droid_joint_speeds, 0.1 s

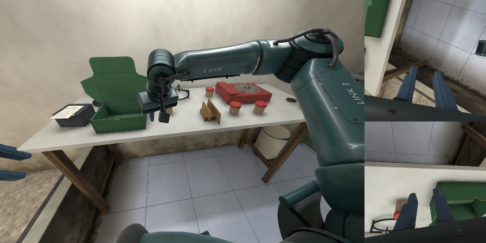R joints 118 29 -103 107 -92 73 -111, 498 -64 127, 46 8 -88, -17 99 0, 28. L joints 128 72 -93 136 -77 86 -26, 351 228 166, 41 -14 -90, -91 0 -42, 28. Torso joints 248. Base. Head -19 36. Camera 111 -28 373, 77 -27 -58, -33 -94 0

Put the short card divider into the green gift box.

[0.00, 0.01, 0.00, 0.01, 0.00, 0.00, 0.00, 0.75, 0.01, 0.00, 0.00, 0.01, 0.00, 0.00, 0.01, 0.74, 0.000, 0.094, -0.058, -0.28, 0.00, 0.00]
